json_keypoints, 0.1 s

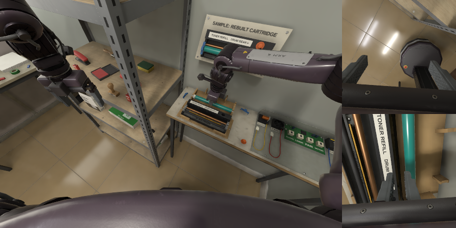R 595 -220 942, 20 -10 -98, 85 -48 22, 18. L 426 314 1113, 0 0 -100, 0 -100 0, 110. Base. Camera 129 1 1450, 59 0 -80, 1 -100 0
{"right": {"points": [571.4, -207.7, 1058.7, 578.9, -210.5, 937.5, 611.0, -228.8, 945.8]}, "left": {"points": [425.8, 314.4, 1233.1, 425.6, 249.2, 1113.2, 425.6, 379.2, 1113.0]}, "base": [0.0, 0.0, 0.000]}

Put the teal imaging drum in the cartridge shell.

{"right": {"points": [575.8, -208.3, 1062.1, 593.7, -218.5, 942.4, 625.0, -236.2, 954.6]}, "left": {"points": [426.0, 314.5, 1233.1, 425.7, 249.2, 1113.2, 425.7, 379.2, 1112.9]}, "base": [0.1, 0.0, 0.000]}
